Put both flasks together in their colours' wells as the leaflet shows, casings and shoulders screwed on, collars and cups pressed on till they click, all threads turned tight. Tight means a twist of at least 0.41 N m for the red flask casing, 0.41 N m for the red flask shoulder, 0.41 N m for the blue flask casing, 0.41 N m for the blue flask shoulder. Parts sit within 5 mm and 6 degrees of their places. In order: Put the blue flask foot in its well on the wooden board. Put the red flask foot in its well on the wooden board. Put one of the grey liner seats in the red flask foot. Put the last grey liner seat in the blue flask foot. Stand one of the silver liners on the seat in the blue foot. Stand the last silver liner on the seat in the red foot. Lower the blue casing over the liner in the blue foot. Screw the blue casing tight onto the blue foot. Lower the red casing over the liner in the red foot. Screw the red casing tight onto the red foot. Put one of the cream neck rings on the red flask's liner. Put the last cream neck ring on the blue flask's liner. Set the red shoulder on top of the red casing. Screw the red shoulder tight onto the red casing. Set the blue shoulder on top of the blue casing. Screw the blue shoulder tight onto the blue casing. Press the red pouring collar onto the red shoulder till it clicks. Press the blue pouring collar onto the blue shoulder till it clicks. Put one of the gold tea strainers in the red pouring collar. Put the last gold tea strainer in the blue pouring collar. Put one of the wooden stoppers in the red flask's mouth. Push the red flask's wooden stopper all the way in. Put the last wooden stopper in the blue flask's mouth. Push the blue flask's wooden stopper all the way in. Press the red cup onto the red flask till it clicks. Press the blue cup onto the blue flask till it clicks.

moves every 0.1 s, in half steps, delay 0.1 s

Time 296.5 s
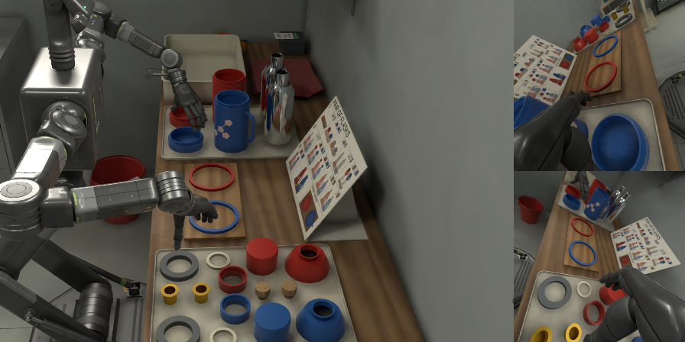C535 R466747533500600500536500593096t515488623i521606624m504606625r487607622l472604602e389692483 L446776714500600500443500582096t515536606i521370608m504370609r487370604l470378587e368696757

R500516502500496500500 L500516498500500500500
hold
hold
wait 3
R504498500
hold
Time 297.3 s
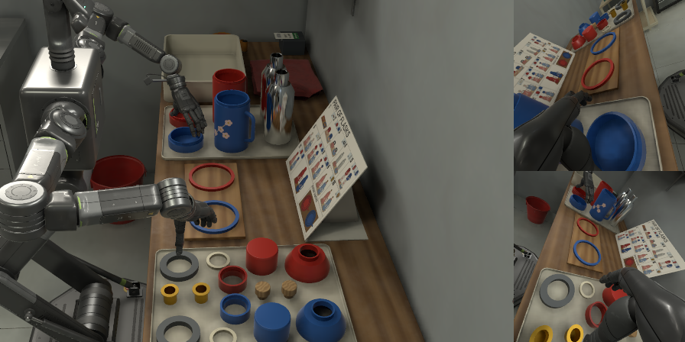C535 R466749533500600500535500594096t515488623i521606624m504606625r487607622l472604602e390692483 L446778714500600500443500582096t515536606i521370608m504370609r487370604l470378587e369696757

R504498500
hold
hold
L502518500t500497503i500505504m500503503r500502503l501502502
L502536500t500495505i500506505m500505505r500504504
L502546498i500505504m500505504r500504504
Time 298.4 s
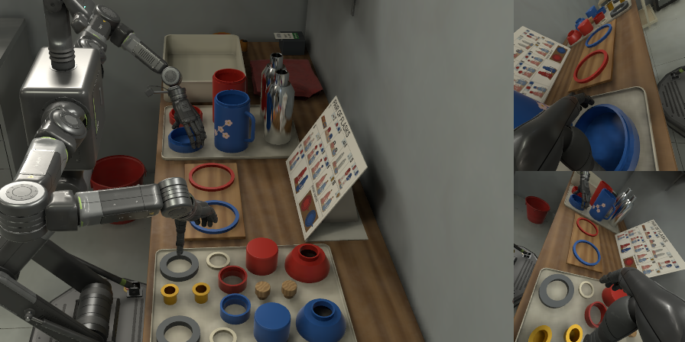C535 R467749533500600500535500594096t515488623i521606624m504606625r487607622l472604602e390692483 L446790714500600500443500582096t515529612i521379613m504375612r487375610l472382591e374701757

Lt500495503i500504503m500502502r500506505l500503503
Lt500499500i500500501m500500501r500507505
Lt500502499i500501501
Lt500501500i500502501r500503502l500502501
Lt500499501m500501500
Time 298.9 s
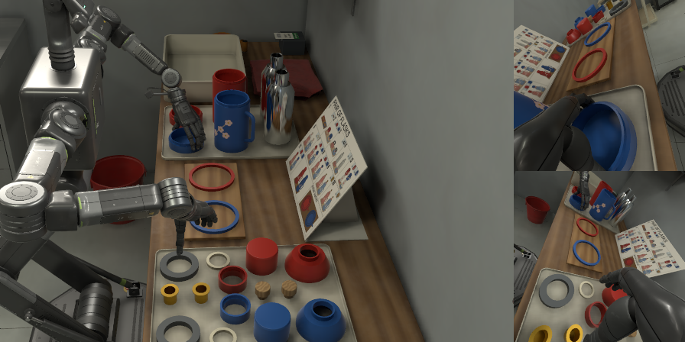C535 R467749533500600500535500594096t515488623i521606624m504606625r487607622l472604602e390692483 L446791713500600500443500582096t515529613i521380615m504378614r488381614l472385594e374701758

Lt500498501
Lt500497502i500502502m500502501r500501501l500499499
Lt501496502i500504502m500503502r500502501l499499499
L502494500t501494503i500505503m500503503r500503502l499500500
L505472492t501493503i500506503m500504503r500504502l499500500
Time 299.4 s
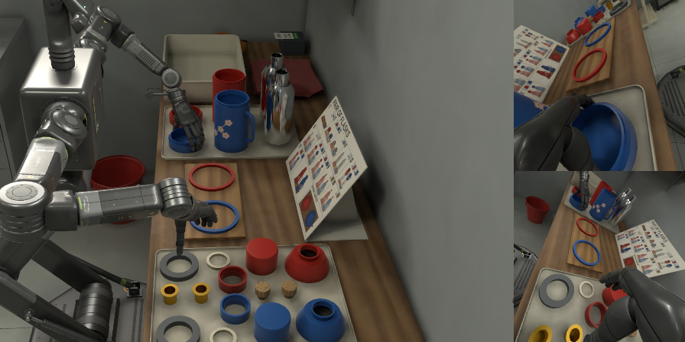C535 R467749533500600500535500594096t515488623i521606624m504606625r487607622l472604602e390692483 L446791713500600500443500582096t515525615i521383616m504380615r488383616l473389598e374701758

L510450477t500492503i500506503m500504502r500503502
L519450443500498500500t500491504i500506503m500504502r500503502l499500500
L526464412500496500500t500492503i500505503m500504502r500502502l500501500
L531476392500494500500t500492503i500505502m500504502r500503501
L528484410t500508497i500496499m500499501r500504502l500503502e556526497
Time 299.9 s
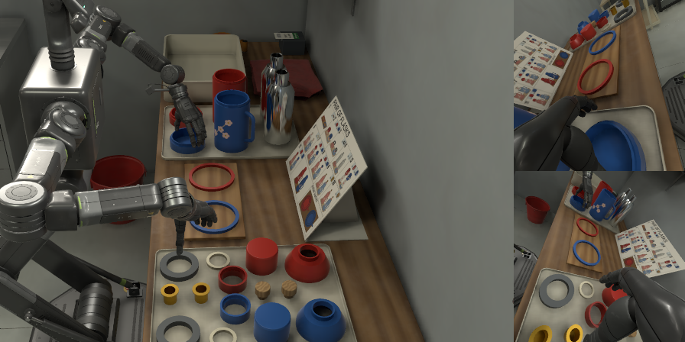C535 R466749533500600500535500594096t515488623i521606624m504606625r487607622l472604602e390692483 L450781700500600500441500581096t515513621i521391621m504386619r488388619l472394601e379704757

L516492453t500504500i500498501m500504504r500506502
Li500500501m500508505l499501501
Lt500494504i500505503m500504503
Lt500497502i500506502m500504502
Lt500496502i500504502m500502501
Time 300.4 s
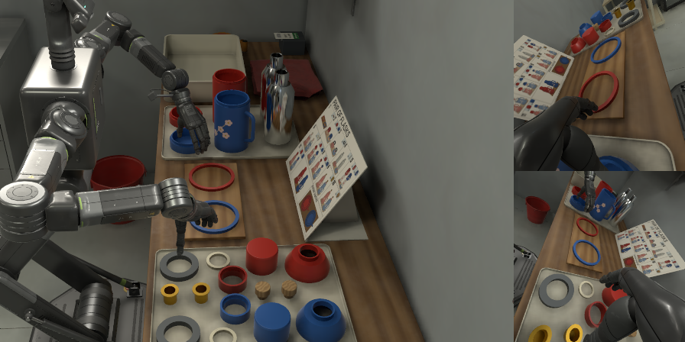C535 R467749533500600500535500594096t515488623i521606624m504606625r487607622l472604602e390692483 L452780691500600500440500580096t515515621i521391623m504393624r488394621l472396603e383705757

Lt500493502i500504502m500503501
L499498508t500492502i500503501r500499500l500499499
L493492532500502500500t500504498i500493497m500493496r500491496l499492495
L487486561t500522489i500480488m500481488r500483490l499486489
L481480587500504500500t500527485i500476484m500479486r500481487l497480482
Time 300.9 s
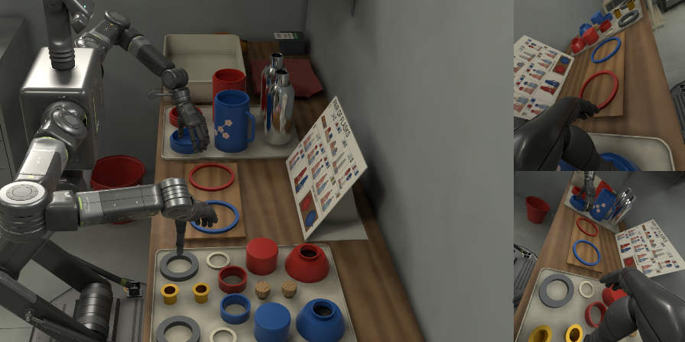C535 R467749533500600500535500594096t515488623i521606624m504606625r487607622l472604602e390692483 L451779695500600500441500580096t515510623i521392623m504391623r488389619l472394601e378702757

L480482589t500520487i500482486m500485489l498485485
L486496569500504500500t501509492i500491492m500492493r500491492
L492508545t501503496m500496497
L498508520
Lt504501498
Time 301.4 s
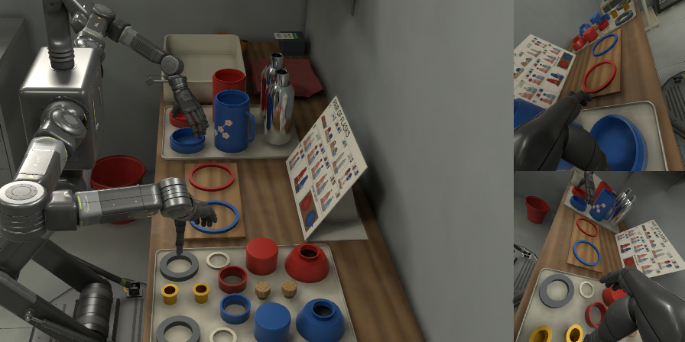C535 R466749533500600500535500594096t515488623i521606624m504606625r487607622l472604602e390692483 L447778712500600500443500582096t516536609i521371607m504371609r488370605l470378587e370697757

Lt498500498
Lt498500499
L500504500t498496504i500504504m500504504r500503503l501502502
L500522498t500495505i500505505m500505505r500504504
L502538498i500505504m500505504r500504504
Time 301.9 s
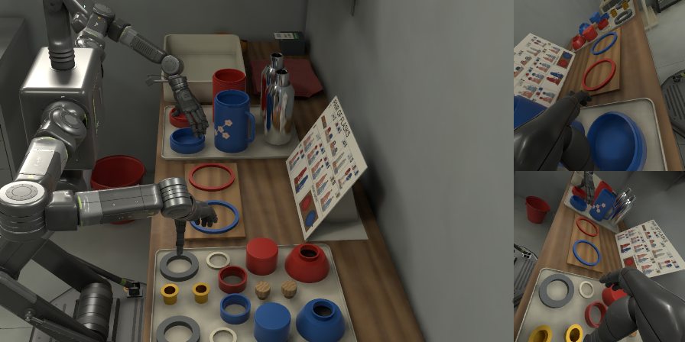C535 R467749533500600500535500594096t515488623i521606624m504606625r487607622l472604602e390692483 L447778712500600500443500582096t515534609i521372609m504372611r488371606l471380589e371698757

L502544498t500497501i500502501m500502500r500503503
L502544500t500501498i500501500m500501500r500501501
L502540500t500499500i500501501m500501501r500501501
L500534500t500494504i500505503m500503502
L502518500t500488507i500508504m500505502
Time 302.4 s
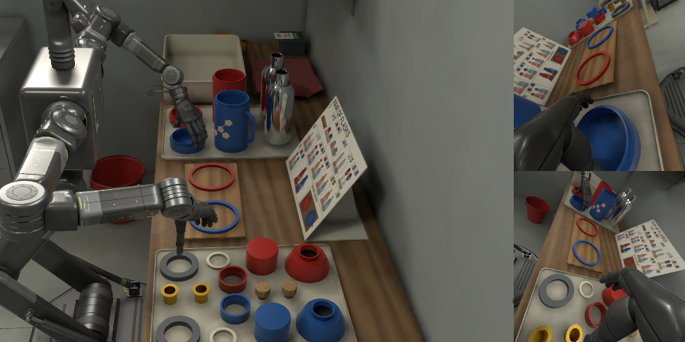C535 R467749533500600500535500594096t515488623i521606624m504606625r487607622l472604602e390692483 L448790712500600500443500582096t515531611i521376612m504376614r488375610l472382591e375701758

Lt500503498i500498499m500499499r500502502l499500500
Lt500504498i500496498r500500499l499498498
Lt500506498i500495498m500497499r500500499l499497497
Lt500502500i500499499
Li500502501m500500501r500500501l501502502
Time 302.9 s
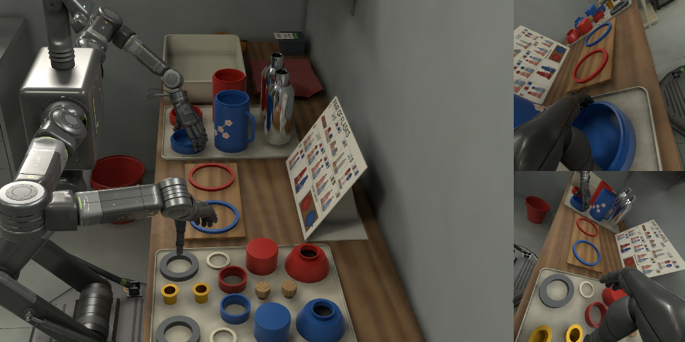C535 R467749533500600500535500594096t515488623i521606624m504606625r487607622l472604602e390692483 L448791712500600500443500582096t515531612i521376612m504376613r488376610l471381590e376702758

Lt500493504i500508506m500506505r500506505l501508507
Lt500489506i500512508m500512508r500511508l501511510
Lt500488507i500512508m500513508r500513508l500511509
Lt500496503i500499499m500513507r500512507
L500502502500500502500t500500499i500504501m500500499r499500500l500501500
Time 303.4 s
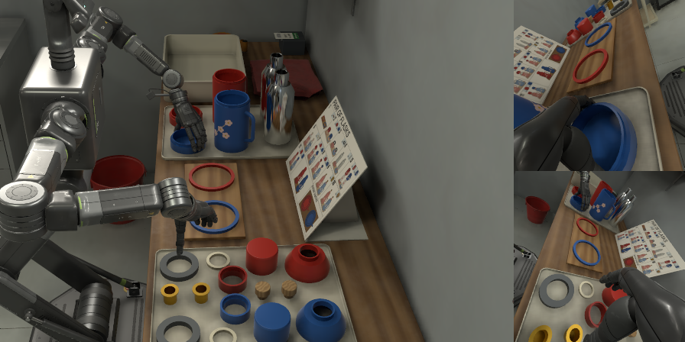C535 R467749533500600500535500594096t515488623i521606624m504606625r487607622l472604602e390692483 L448791712500600500443500582096t515525616i521383618m504383620r488385617l472391599e376702758

Lt499493502i500507502m500500497r500501500
Lt499484506i500511504m500501498r500502500l500497498
Lm500503500
Lt500484505i499512505m500507503l500502502
Li499513505m501508503l501504503
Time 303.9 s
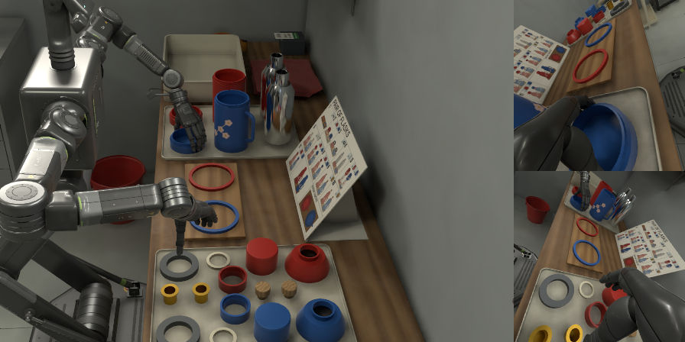C535 R467749533500600500535500594096t515488623i521606624m504606625r487607622l472604602e390692483 L447791712500600500443500582096t515522618i521386619m504384619r487386618l471391599e376702758

Lt500485505r500504501
Lt498486504i499514505
hold
hold
L503476492
L508452479500498500500
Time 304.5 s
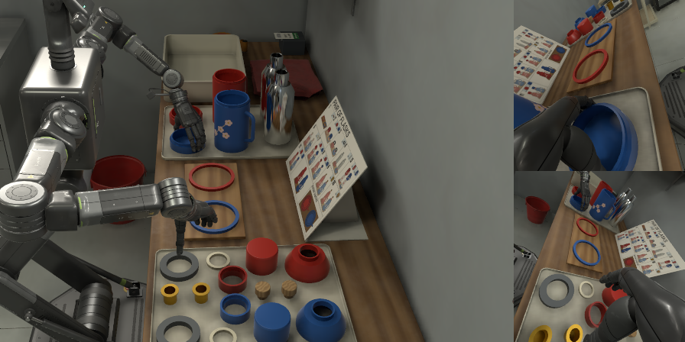C535 R467749533500600500535500594096t515488623i521606624m504606625r487607622l472604602e390692483 L447791712500600500443500582096t516521618i521386619m504385620r487387618l472395602e376702758

L519448445t497487504r501503501
L525460414500496500500
L531472392500496500500
L534480388500494500500
L532486388500494500500e583536487
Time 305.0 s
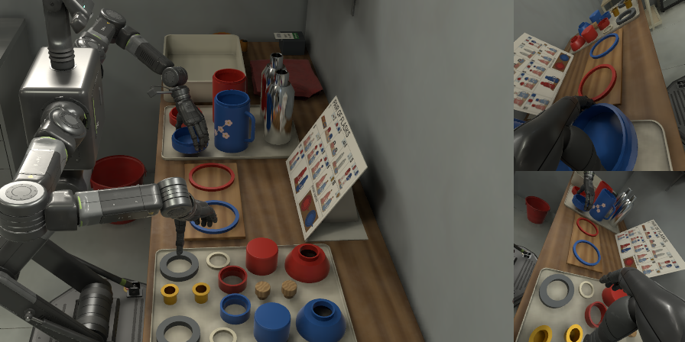C535 R467749533500600500535500594096t515488623i521606624m504606625r487607622l472604602e390692483 L453780693500600500441500580096t516521618i521386619m504385620r487387618l472395602e385706757

L531492390498494500500t497487504i499514505r501504502
L531494392498494500500
L529496390500494500500
L530494388500494500500t497487504r500506502
L531494390500494500500
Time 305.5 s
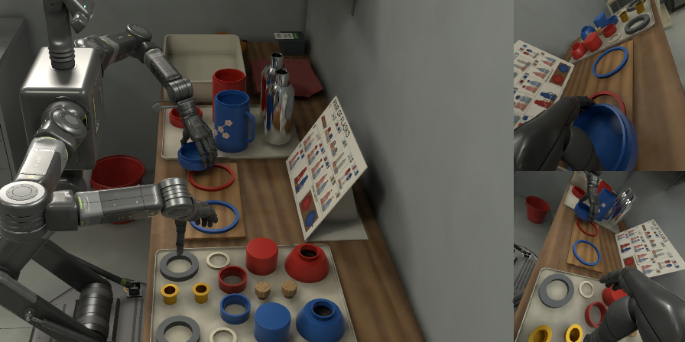C535 R467749533500600500535500594096t515488623i521606624m504606625r487607622l472604602e390692483 L460779664500600500437499577096t515522618i522386619m504385620r488387618l472395602e410718748

L531494392500494498500e596542430
L529494390e593538422
L529494390498496500500e586536413
L529496390498494500500e580534406
L529494392500494498500e573526402
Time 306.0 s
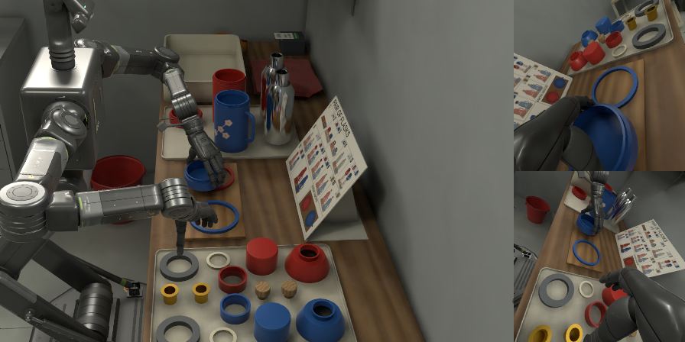C535 R467749533500600500535500594096t515488623i521606624m504606625r487607622l472604602e390692483 L469778635499600500433500574096t515522618i522386619m504385620r487387618l472395602e433729727

L529494392500494498500t498488504m501506502r501506502e565522397
L529492394e555516396
L526498404498496500500e542514403
L518510431e524514428
L509522461e510514457
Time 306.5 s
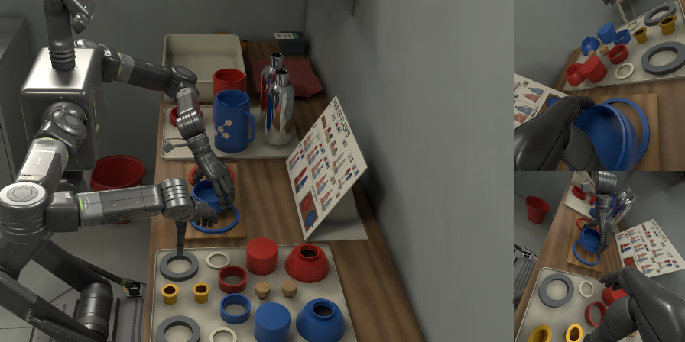C535 R467749533500600500535500594096t515488623i521606624m504606625r487607622l472604602e390692483 L475777610500600500430499572096t515522618i522387620m504386621r488388618l472395602e445732706

L503518486
L500506498
L500498502500498498500
hold
L498498500500500500500
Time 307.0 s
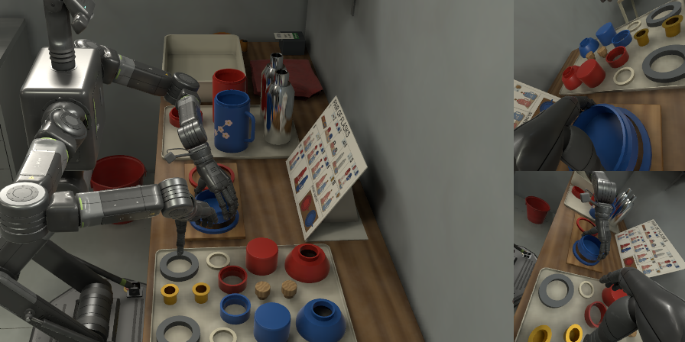C535 R467749533500600500535500594096t515488623i521606624m504606625r487607622l472604602e390692483 L477780604500600500429500570096t515522618i522387620m504386621r488388618l472395602e446734700

L498502502t499488504i498514505m501505501r500507502
L500516502498500502500
L500530502496500502500
L500534500
L500526502
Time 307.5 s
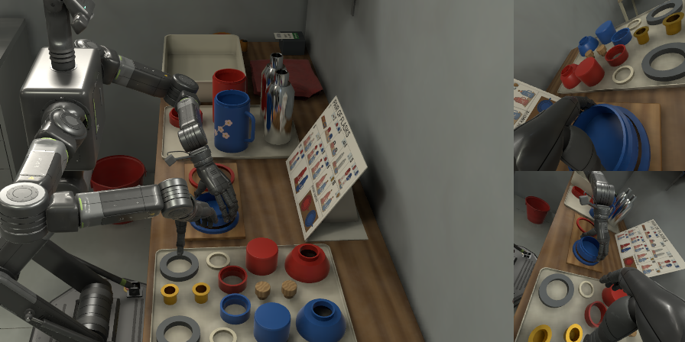C535 R467749533500600500535500594096t515488623i521606624m504606625r487607622l472604602e390692483 L477785604499600498429500571096t516523618i521386620m504386621r487388619l472395602e445737700

L498514502
L498504502
hold
Lt497488503r501506502
Lt501491503i499511503m501503500r501505502
Lt499497501i500504501m500501500r500502501
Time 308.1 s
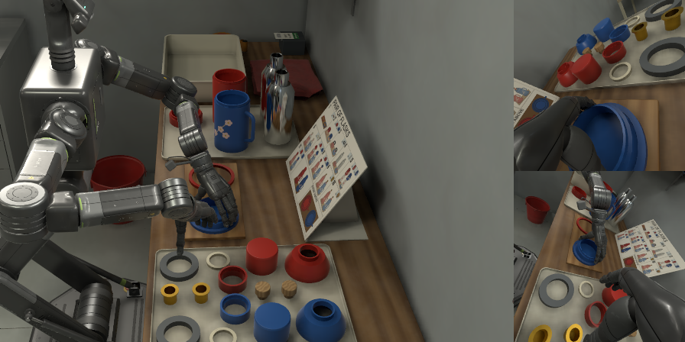C535 R467749533500600500535500594096t515488623i521606624m504606625r487607622l472604602e390692483 L477787604499600498429501571096t516522618i521386620m504386621r487388619l472395602e444738700

L500498502t500501500i500499500m500499500r500500499
Lt499502499i500499500m500499500r500499499l500498499
Lt498502498i500499499m500498498r500498499l500497498
Lt499502498i500499499m500498498r500498499l500497498
L500494502t500505496i500495496m500495496r500493495l500495496
L497472512t499509492i500490491m500490492r500488491l498486487
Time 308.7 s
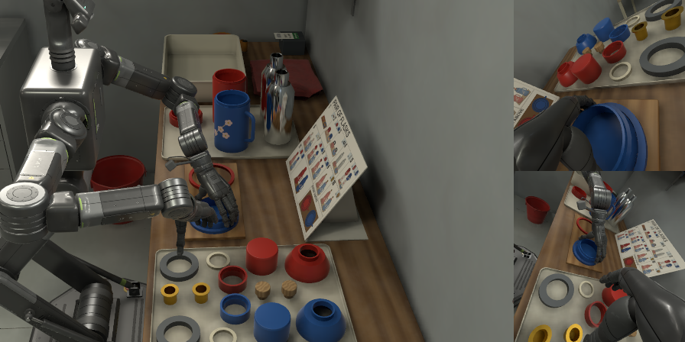C535 R467749533500600500535500594096t515488623i521606624m504606625r487607622l472604602e390692483 L477787604499600498429501571096t516527615i521382617m504382618r487384616l472391599e444738700

L494450526t499510491i500488490m500488491
L487446557500498500500t499506494r500490492
L481452587500496500500l499495495
L477458604500496500500l499496495e466464593
L477460606500496502500m500500499l499496495
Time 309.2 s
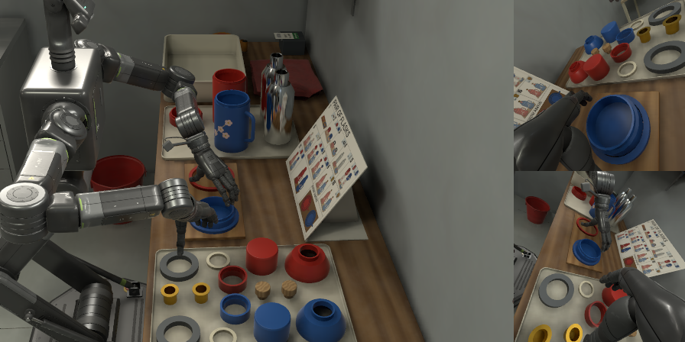C535 R467749533500600500535500594096t515488623i521606624m504606625r487607622l472604602e390692483 L473775620500600498428501569096t515536607i522370607m504370609r487370605l471379589e440731716

L477460608r501500500l499496495
L475460606500496502500
L475460606502496500500
L477460606
L477460604500498500500
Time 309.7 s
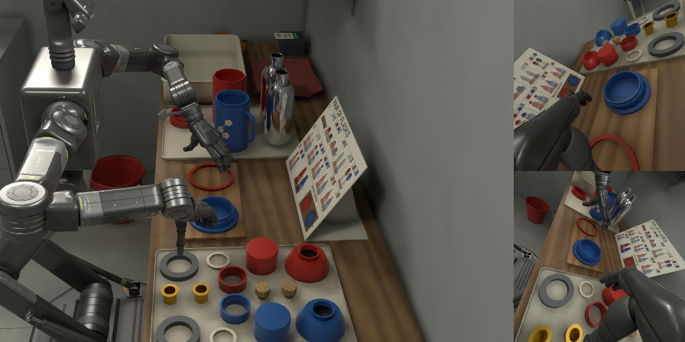C535 R467749533500600500535500594096t515488623i521606624m504606625r487607622l472604602e390692483 L468766645500600499426501567096t515536607i522370607m504370608r488370605l470377586e427723735

L477460606500496500500
L477462606
L477460606502496502500
L477460606
L479460607500496500500
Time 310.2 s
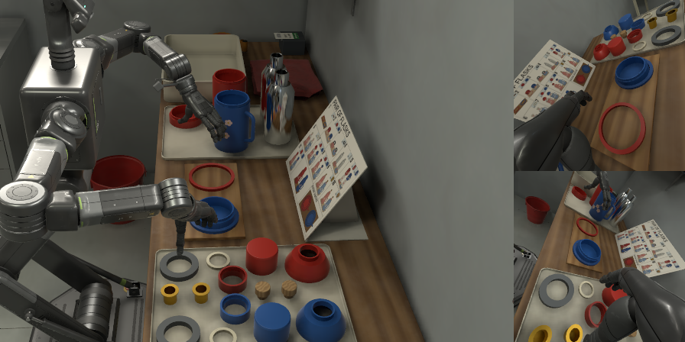C535 R467749533500600500535500594096t515488623i521606624m504606625r487607622l472604602e390692483 L461756672500600499424500565096t515536607i522370607m504370608r488370605l470377586e403710752

L479462605500496500500
L477462606
L477464606500496502500
L479466605500496500500
L479474609502496500500e418476493
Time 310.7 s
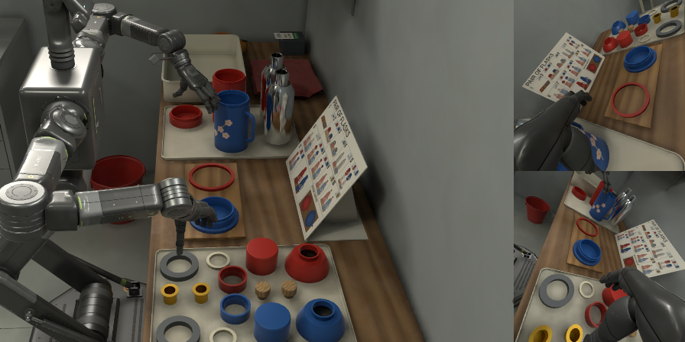C535 R467749533500600500535500594096t515488623i521606624m504606625r487607622l472604602e390692483 L455746699500600499422501562096t515536607i522370607m504370608r488370605l470377586e374697758

L477482610
L477494610500496502500
L476506612
L478516613502496500500
L479524609
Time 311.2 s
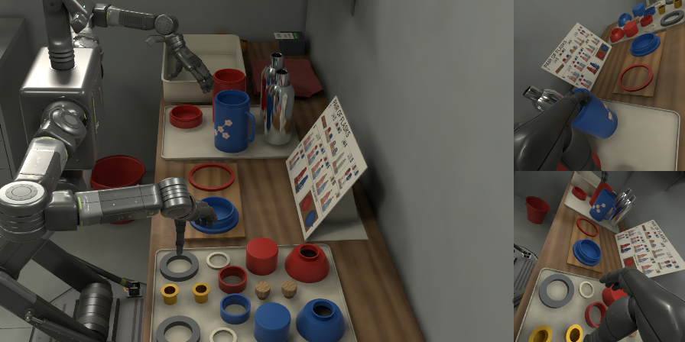C535 R467749533500600500535500594096t515488623i521606624m504606625r487607622l472604602e390692483 L448744731500600499420501559096t515536607i522370607m504370608r488370605l470377586e354691754

L479534605502498500500
L480544599500498502500
L483566583502496500500
L489586563
L495600534
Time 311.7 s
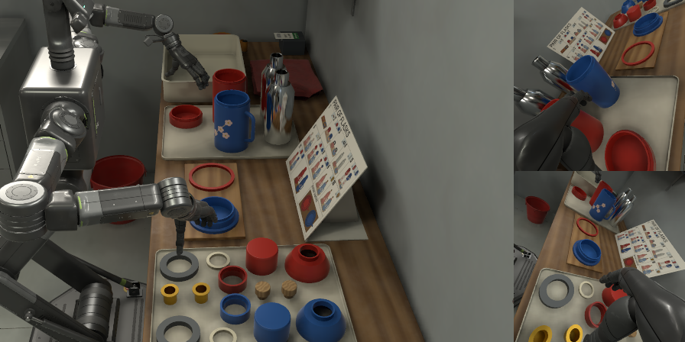C535 R467749533500600500535500594096t515488623i521606624m504606625r487607622l472604602e390692483 L443757753500600500418501557096t515536607i522370607m504370608r488370605l470377586e352691753

L499600512
L500582502
L502556500
L502530500
hold
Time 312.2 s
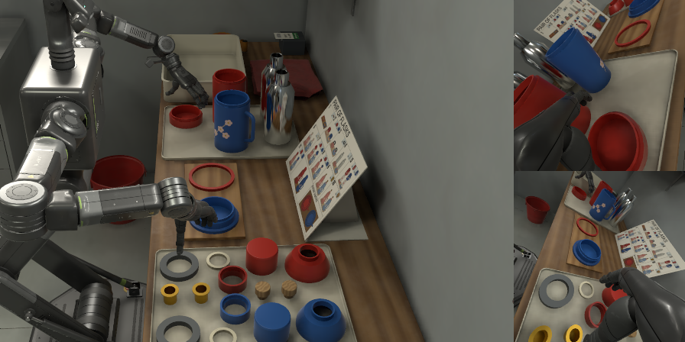C535 R467749533500600500535500594096t515488623i521606624m504606625r487607622l472604602e390692483 L443778756500600500418500558096t515536607i522370607m504370608r488370605l470377586e359694755

hold
hold
hold
L502516498500500502500t500497503i500503503m500503503r500503503l501503503
L502534496t500495505i500506505m500505505r500505504
L502544496r500505504
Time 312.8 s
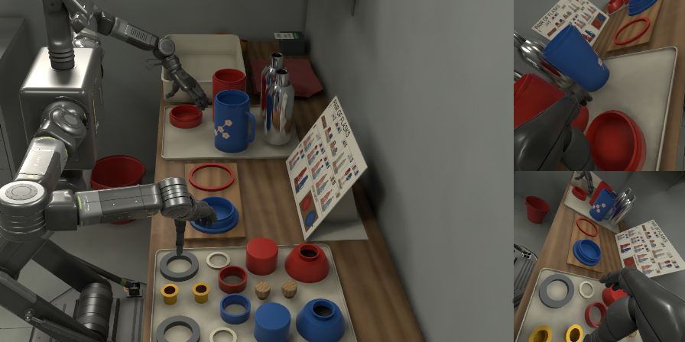C535 R466749533500600500535500594096t515488623i521606624m504606625r487607622l472604602e390692483 L442781756500600500418500557096t515534609i521373610m504373611r488372607l471381590e360695756

L502542498t500498501i500502501m500501500
L502540498t500494503i499504502m500502500
L502536498t500499500i500501500m500501500
L502522500t500496502i500503502m500503502
Lt500491505i500505503m500504502
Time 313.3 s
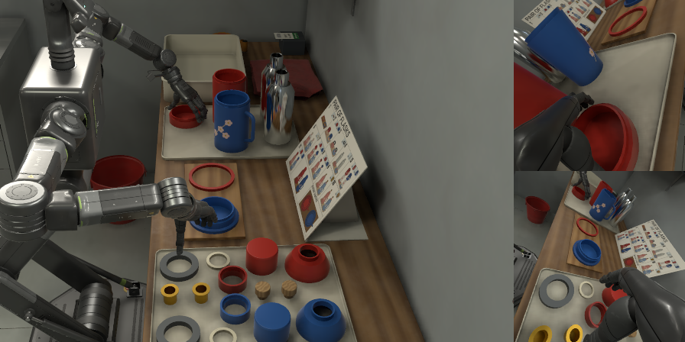C535 R467749533500600500535500594096t515488623i521606624m504606625r487607622l472604602e390692483 L443791756500600500418500557096t515530612i521378613m504376613r488375610l472382592e365697757

Lt500495503i500503502m500502501r500505504l500502502
L502502498t500499500i499500500r500506505
L502502498t500507496i500496498m500500502r500502501l500503503
Lm500506506r500504503l500507505
Lm500510508r500509506l500511508
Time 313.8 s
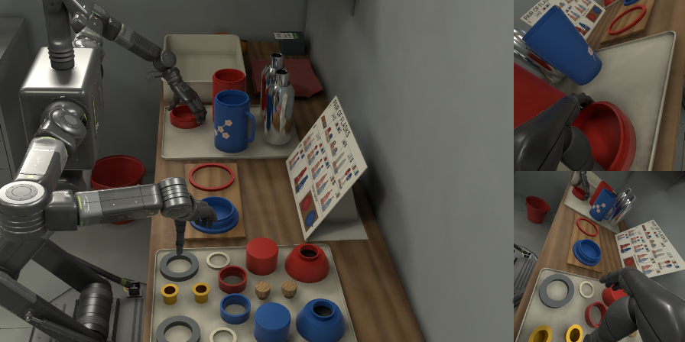C535 R467749533500600500535500594096t515488623i521606624m504606625r487607622l472604602e390692483 L442791755499600500418499557096t515530612i521378613m504378615r488380613l472386595e365697757

Lm500512508r500511507
Lt500497502i500502501m500499499r500501501l500496497
Lt501490506i500505503m500498497
Lt501483509i500509504m500500497r500495497
Lt500488506i500506503r500499499
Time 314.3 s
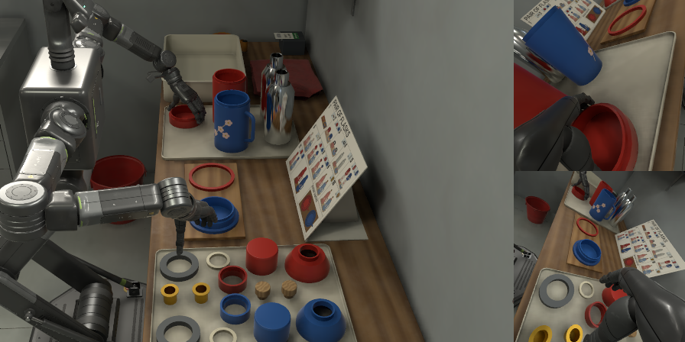C535 R467749533500600500535500594096t515488623i521606624m504606625r487607622l472604602e390692483 L442791755500600500418500557096t515524616i521382615m504384619r488384617l472388596e365697757

Lt500493503i500507504m500507503r500503501l500501501
Lt500492504i500506504m500509504r500503501l500504503
Lt500490504i500507504m500510504
Lt499486505i500508504m501510504l500504503
Lt499484505m501510503l500503502
Lt499483505i499509504m501511503l500503502
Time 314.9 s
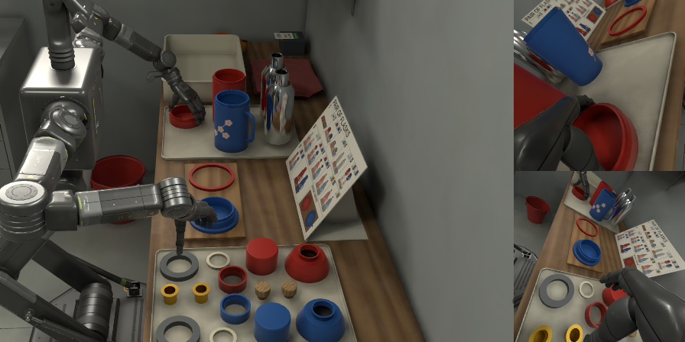C535 R467749533500600500535500594096t515488623i521606624m504606625r487607622l472604602e390692483 L443791755500600500418500557096t516522618i521385618m504385621r488386617l472392599e365697757

L502498500t499483505r500501501
L502474500
L502444500i499510504m501512503r500503501
L502412498r500504502
L502394498e457488490
L502384500
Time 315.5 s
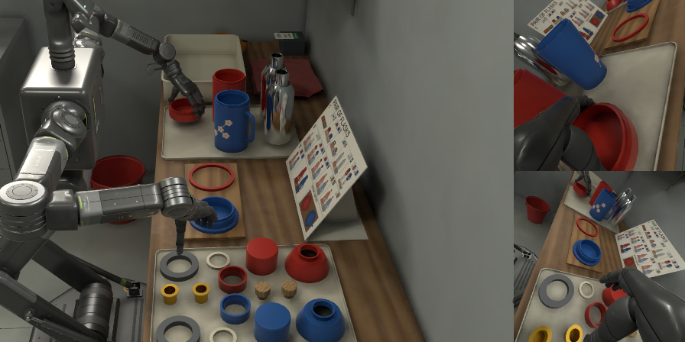C535 R467749534500600500535500594096t515488623i521606624m504606625r487607622l472604602e390692483 L443781755500600500418500558096t516520618i521384618m504385621r488386617l472394601e360694756

L504384498t497485505r500505502
L505386488
L510394475
L518410449
L527430424
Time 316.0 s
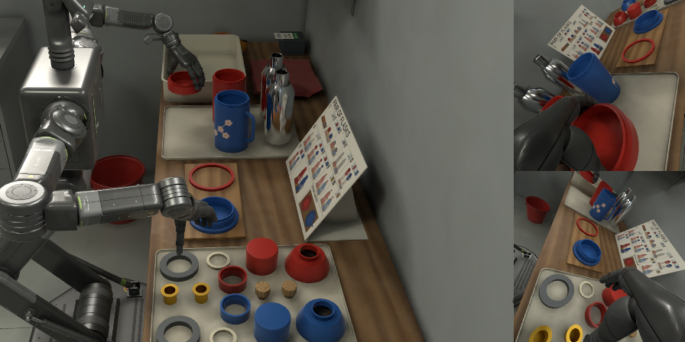C535 R467749533500600500535500594096t515488623i521606624m504606625r487607622l472604602e390692483 L443749752500600501418500557096t516522618i521386619m504386622r488387618l472394601e351691753

L532448402
L535464397
L535476393498500500500
L535480391
L533484392
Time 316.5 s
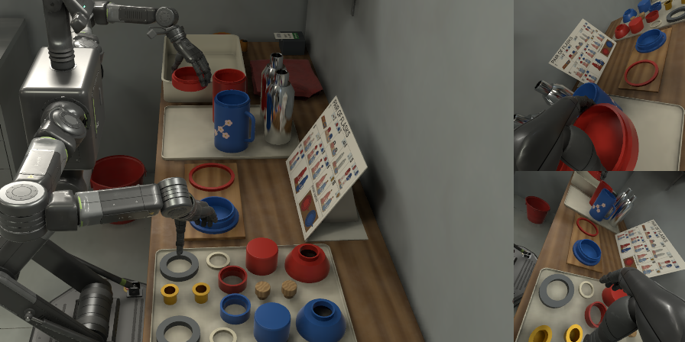C535 R467749533500600500535500594096t515488623i521606624m504606625r487607622l472604602e390692483 L451738726500600500418500557096t516522618i521386619m504386622r488387618l472394601e359692755

L533488392
L536494389
L535502393
L535518395t497483505i499508503r501505502
L533536400e597530494
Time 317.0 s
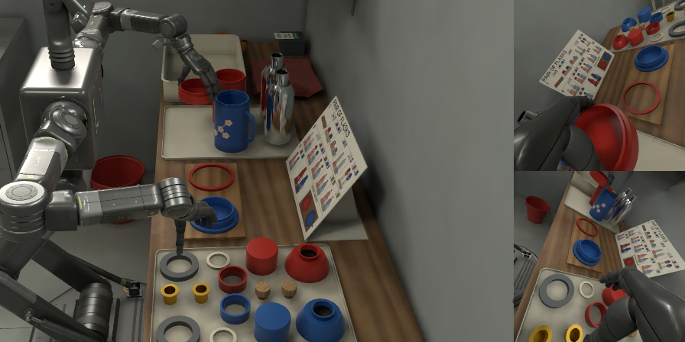C535 R467749533500600500535500594096t515488623i521606624m504606625r487607622l472604602e390692483 L460737698500600500418500558096t516522618i521386619m504386622r488387618l472394601e381699757

L528556406
L525568416
L523580424
L522582426
L522582426
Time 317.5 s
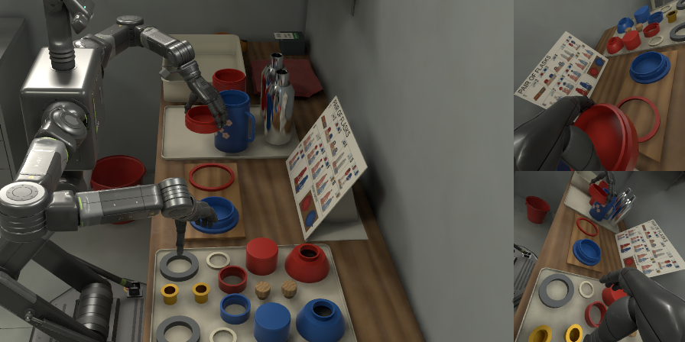C535 R467749533500600500535500594096t515488623i521606624m504606625r487607622l472604602e390692483 L467754675499600500418500557096t515522618i521386619m504386622r488387619l472394601e403710752

L522582428
L522582434
L519580439
L511570461
L505552484e510526483
